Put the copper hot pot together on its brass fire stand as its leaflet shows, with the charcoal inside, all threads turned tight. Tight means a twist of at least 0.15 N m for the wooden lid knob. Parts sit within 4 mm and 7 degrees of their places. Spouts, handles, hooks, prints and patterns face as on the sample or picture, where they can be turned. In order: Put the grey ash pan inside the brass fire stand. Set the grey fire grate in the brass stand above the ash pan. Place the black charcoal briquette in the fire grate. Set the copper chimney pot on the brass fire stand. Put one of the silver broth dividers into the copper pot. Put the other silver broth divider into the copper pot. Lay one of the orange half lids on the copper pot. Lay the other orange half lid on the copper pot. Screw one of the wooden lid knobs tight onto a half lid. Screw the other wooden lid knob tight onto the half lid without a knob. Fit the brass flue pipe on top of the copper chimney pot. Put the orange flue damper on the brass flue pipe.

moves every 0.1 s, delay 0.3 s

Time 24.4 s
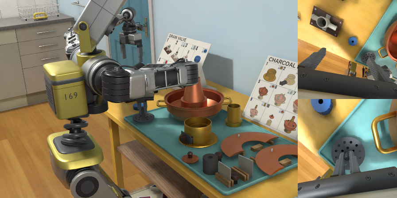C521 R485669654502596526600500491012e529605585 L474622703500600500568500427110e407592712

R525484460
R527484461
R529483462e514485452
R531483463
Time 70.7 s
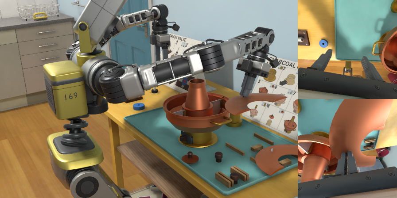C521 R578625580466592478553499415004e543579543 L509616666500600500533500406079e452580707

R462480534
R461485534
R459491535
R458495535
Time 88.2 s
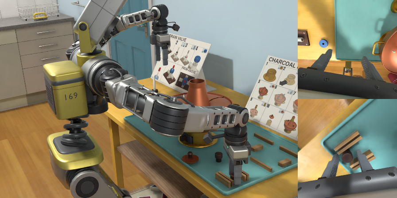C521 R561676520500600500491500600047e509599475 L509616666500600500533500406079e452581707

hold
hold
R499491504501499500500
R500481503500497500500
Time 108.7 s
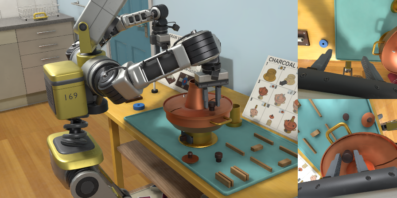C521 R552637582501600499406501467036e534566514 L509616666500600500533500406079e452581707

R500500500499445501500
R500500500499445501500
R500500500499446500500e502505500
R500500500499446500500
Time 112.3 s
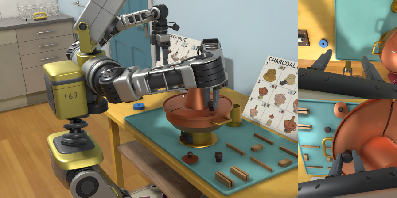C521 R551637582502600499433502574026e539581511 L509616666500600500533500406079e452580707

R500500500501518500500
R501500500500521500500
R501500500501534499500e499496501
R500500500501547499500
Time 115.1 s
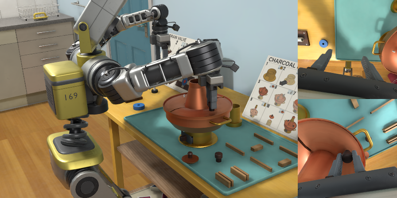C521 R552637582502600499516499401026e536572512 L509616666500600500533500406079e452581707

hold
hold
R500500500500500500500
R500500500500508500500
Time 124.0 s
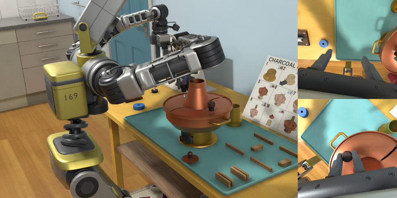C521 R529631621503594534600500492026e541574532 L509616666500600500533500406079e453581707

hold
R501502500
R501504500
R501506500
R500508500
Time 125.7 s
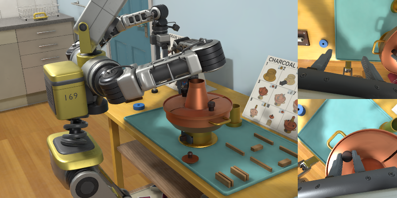C521 R530636621503594534600500492026e542576532 L509616666500600500533500406079e453581707

hold
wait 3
R500501500497500500500
R500502500493500501500
R500502500489500501500
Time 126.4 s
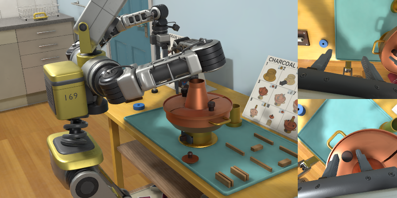C521 R530636621503594534600500492046e542576532 L509616666500600500533500406079e453581707

R501500500487500501500
R500499500485500502500
R500500499485500502500
R500500499488500501500
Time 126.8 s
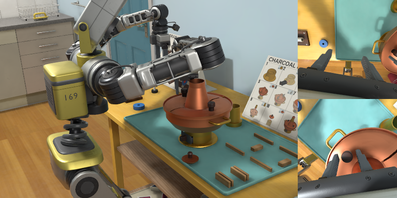C521 R530637621502597524600500492046e542575537 L509616666500600500533500406079e453581707

R500499500492500501500
R500500500496500501500
hold
hold
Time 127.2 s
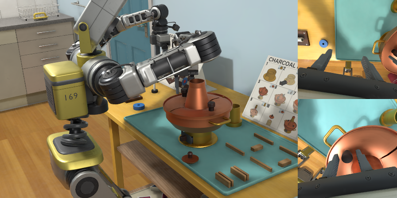C521 R530636620500600504600500492046e541573548 L509616666500600500533500406079e453581707

hold
R500500500500500500460
R500500500500500500460
R500500500500500500460
R500500500500500500490
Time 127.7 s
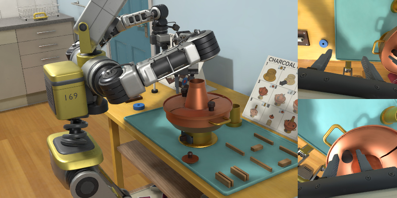C521 R530636620500600500600500492046e541572550 L509616666500600500533500406079e453581707

R500500500500500500490
R500500500500500500490
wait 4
R500500500500521500500
R500500500500541500500
R500500500500548500500e495488502
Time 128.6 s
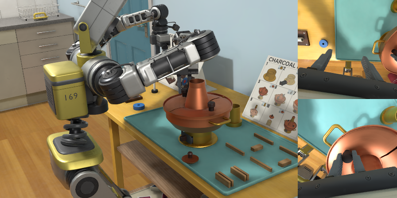C521 R530636620500600500600500492026e541572550 L509616666500600500533500406079e453581707

R500500500500549500500
R500500500499549500500
R500500500499549500500
R500500500500550500500
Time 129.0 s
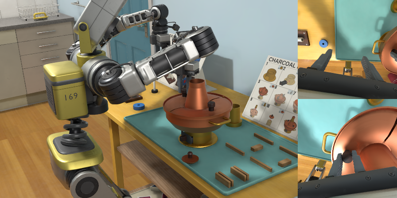C521 R530636620500600500579500439026e539570550 L509616666500600500533500406079e453581707

R500500500500549500500
R500500500499549500500
R500500500500549500500e491485504
R499500500500549500500
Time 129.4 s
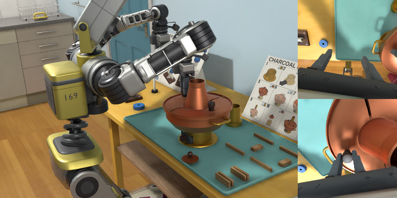C521 R530637620500600500516500401026e537565550 L509616666500600500533500406079e453581707

R499500500499549500500
R500499500499549500500
R500500500500546500500
R500500500500529500500
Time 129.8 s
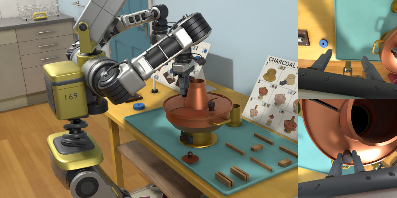C521 R530637620500600500446500416026e534560552 L509616666500600500533500406079e453581707

R500500500500510500500
hold
hold
R500499499499477500511
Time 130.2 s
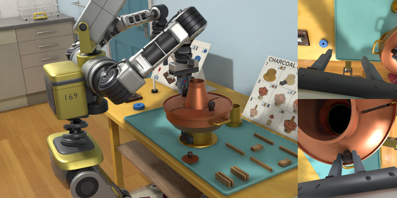C521 R530637620500600500410500456026e531555553 L509616666500600500533500406079e453581707

R500499499499455500500
R500500500500447500500
R500501500500447500500
R500501500500446500500
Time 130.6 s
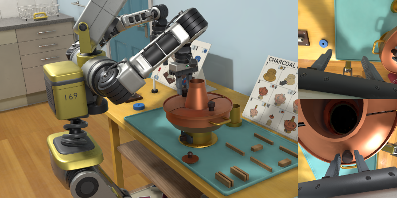C521 R530636620500600500423500436037e531556553 L509616666500600500533500406079e453581707

R500500500500446500500
R500500500500446500500
R500500500500447500500e505510498
R500500500500447501500
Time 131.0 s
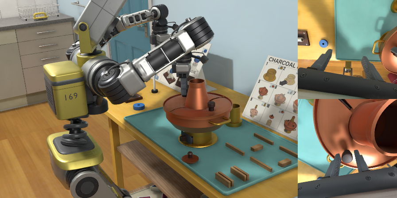C521 R530636620500600500493500400037e536562551 L509616666500600500533500406079e453581707

R500500501500446501500
R500500500500446500500
R500500500500446500500
R499500500500446500500e503507499
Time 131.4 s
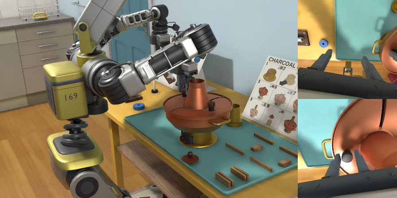C521 R530636620500600500567500426037e538568550 L509616666500600500533500406079e453581707

R500500500500447500500
R500500500500447500500
R500500500500446500500
R500501500500446500500
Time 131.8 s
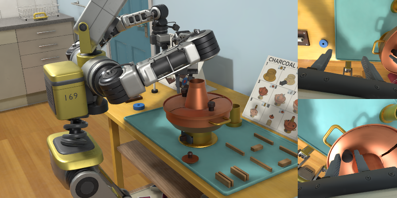C521 R530636620500600500600500499037e540572550 L509616666500600500533500406079e453581707

R500500500500446500500e502507500
R500500500500446501500
R500500500500447501500
R500500500500447500500
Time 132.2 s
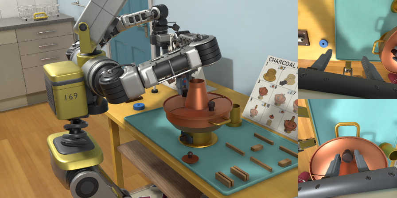C521 R530636620500600500570500572037e542577550 L509616666500600500533500406079e453581707

R500500500500446500500e501504501
R499500500500446500500
R499500500500446500500
R500501500500446500500
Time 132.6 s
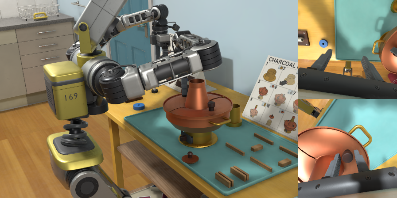C521 R530636620500600500496500600037e543580550 L509616666500600500533500406079e453581707

R500500500500447500500
R500500500500447500500
R500500501500450500500e500502502
R500500500500468500500
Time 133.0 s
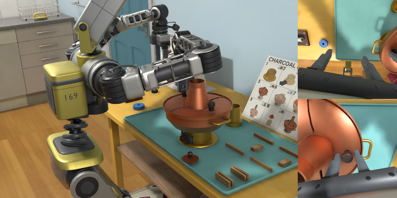C521 R529637620500600500425500566037e544583550 L509616666500600500533500406079e453581707

R500500500
hold
hold
R500500500500503500464
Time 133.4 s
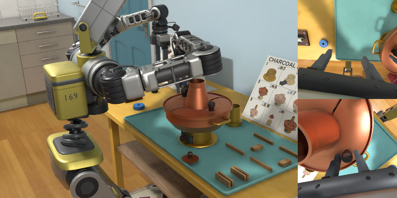C521 R529636621500600500401500513037e544584550 L509616666500600500533500406079e453581707

R500500500500509500500
R500500500500527500500
R500500500499545500500
R500500500500553500500
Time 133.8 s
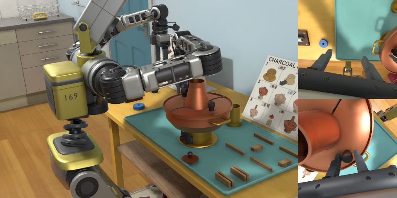C521 R529636621500600500401500517026e544585550 L509616666500600500533500406079e453581707

R500500500500555500500
R500500500500555500500e498491500
R500500500500555500500
R500500500500555500500
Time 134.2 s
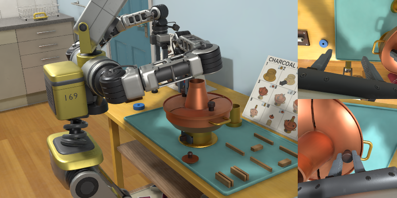C521 R529637620500600500433500574025e544583550 L509616666500600500533500406079e453581707

R500500500500555500500
R500500500500555500500
R500500500500555500500e497490501
R500500500500555500500
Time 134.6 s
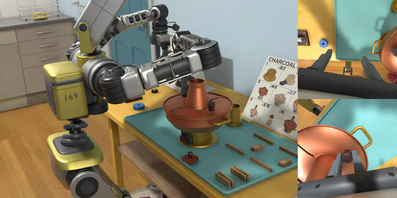C521 R529637621500600500509500600025e543580550 L509616666500600500533500406079e453581707

R500500500500555500500
R500500500500555500500
R500500500500555500500
R500500500500555500500e496488502
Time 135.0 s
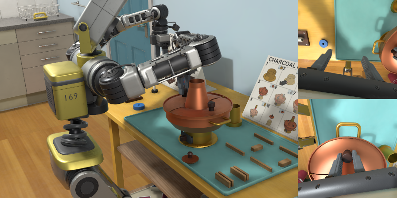C521 R530637621500600500580500560025e542577550 L509616666500600500533500406079e453581707

R500500500500555500500
R500500500500555500500
R500500500500555500500
R500500500500555500500e494488502
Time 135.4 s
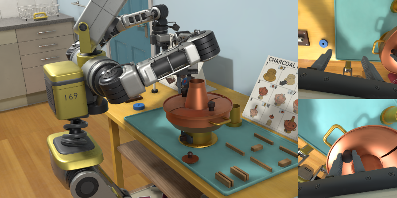C521 R530637621500600500598500482025e541573550 L509616666500600500533500406079e453581707

R500500500500555500500
R500500500500555500500
R500500500500555500500
R500500500500555500500
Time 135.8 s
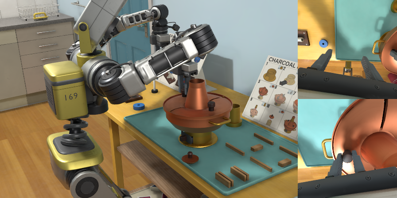C521 R530637621500600500553500415025e539568550 L509617666500600500533500406079e453581707

R500500500500554500500e492486504
R500500500500554500500
R500500500500551500500
R500500500500532500500
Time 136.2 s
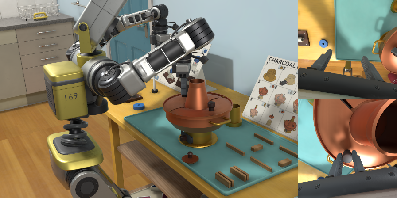C521 R530637620500600500473500404025e536563551 L509616666500600500533500406079e453581707

R501500500500512500500
hold
hold
R499500500500478500511
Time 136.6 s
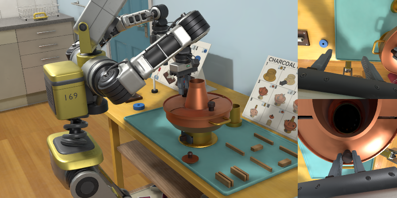C521 R530637620500600500424500435025e533558552 L509616666500600500533500406079e453581707

R499500500500456500500
R500500500500448500500
R501500500500448500500
R501499500500448500500
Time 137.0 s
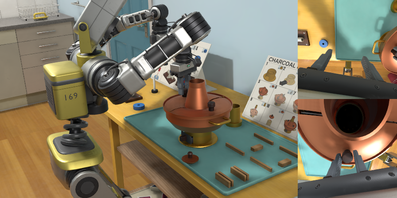C521 R529637621500600500439500420037e533559552 L509616666500600500533500406079e453581707

R500500500500448500500e505509498
R500500500500449500500
R499500500500449500500
R500500500500448500500
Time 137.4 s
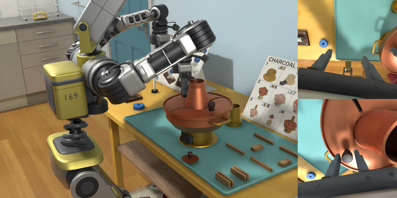C521 R530637621500600500514500401036e537565551 L509616666500600500533500406079e453581707

R500500500500448500500
R500500500500448500500
R500501500500448500500e503508500
R500500500500449500500
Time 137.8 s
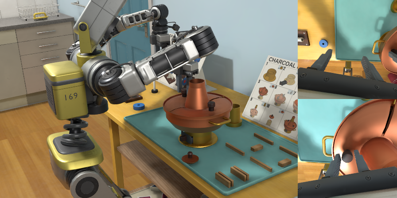C521 R530637620500600500580500439036e539569550 L509616666500600500533500406079e453581707

R500500500500449500500
R500500500500448500500
R500500500500448501500
R500500500500448500500e502506500
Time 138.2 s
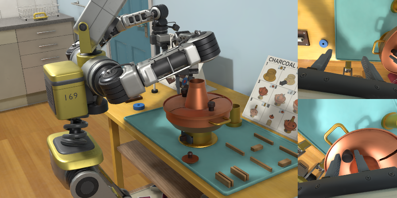C521 R530637621500600500599500513036e541573550 L509616666500600500533500406079e453581707

R500500500500448500500
R500500500500448500500
R500501500500449500500
R499500500500449500500
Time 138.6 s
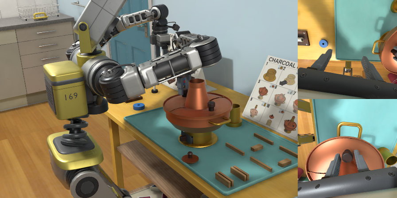C521 R530637621500600500561500579036e542577550 L509616666500600500533500406079e453581707

R500500500500448500500
R500500500500448500500e501505500
R500500500500448500500
R500500500499448500500
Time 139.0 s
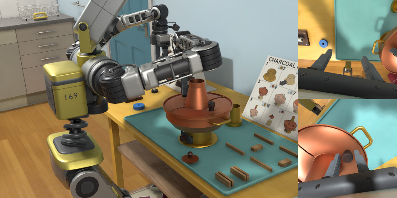C521 R529636620500600500488500599036e543581550 L509616666500600500533500406079e453581707

R500500500499448500500
R500500500500448500500e500502501
R500500500500452500500
R500500500500470500500
